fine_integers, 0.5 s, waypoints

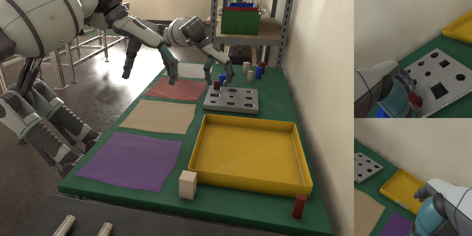R 584 -302 1036, 0 0 -100, 100 0 0, 119, tips 21 -13 152, 30 130 154, 6 130 155. L 747 155 863, 2 -2 -100, -100 0 -2, 48, tips 22 -23 153, 30 -92 155, 5 -92 155. Base. Camera 840 -1034 1303, -20 86 -47, 97 23 0
58358,-30240,103579,22215,22213,0,11900,2127,-1349,15194,2995,12957,15361,573,13019,15451,74692,15536,86266,22205,-22206,370,4827,2155,-2341,15305,2973,-9220,15458,547,-9195,15455,0,0,0

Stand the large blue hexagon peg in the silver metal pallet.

58462,-30240,103485,22215,22211,3,11900,2126,-1344,15195,2996,12954,15362,572,13017,15452,74685,15535,89032,22204,-22205,369,6205,2157,-1641,15305,2954,-9918,15458,547,-9895,15455,50,37,-6
